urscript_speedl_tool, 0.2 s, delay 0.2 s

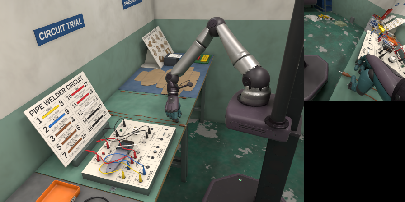R 98 771 1109, 23 97 -8, -33 0 -94, 8, tips 17 29 106, 19 61 106, 6 43 74, -10 40 66, -21 39 59. Base. Camera 1591, -3 50 87, 100 7 0

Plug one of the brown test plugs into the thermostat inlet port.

speedl(in_tool([0.024, 0.004, 0.066, 0.03, 0.21, -0.03]), a=5)
rq_move(229)
set_thumb([0.000, 0.000, 0.000])
set_index([0.000, 0.000, 0.000])
set_middle([0.000, 0.000, 0.000])
set_ring([0.000, 0.000, 0.000])
set_little([0.000, 0.000, 0.000])
set_base([0.000, 0.000, 0.00])
